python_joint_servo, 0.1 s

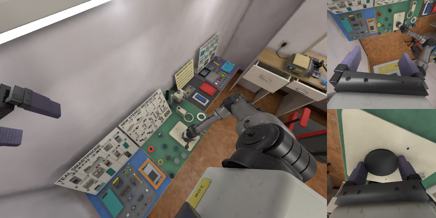R joints 16 54 -89 93 26 -42 128, 190 -342 32, 0 0 -100, 85 52 0, 78. L joints 106 31 -76 97 121 -100 58, 460 83 753, -16 -22 -96, -26 -93 26, 94. Torso joints 605. Base. Camera 203 -47 972, 31 -34 -89, -74 -68 0
right.servo_j([0.283, 0.947, -1.554, 1.621, 0.454, -0.729, 2.236])
right.gripper.move(0.078)
left.servo_j([1.848, 0.536, -1.324, 1.697, 2.106, -1.746, 1.015])
left.gripper.move(0.094)
torso.move(0.605)
base.move(0.000, 0.000, 0.000)

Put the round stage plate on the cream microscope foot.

right.servo_j([0.283, 0.945, -1.554, 1.617, 0.455, -0.727, 2.235])
right.gripper.move(0.090)
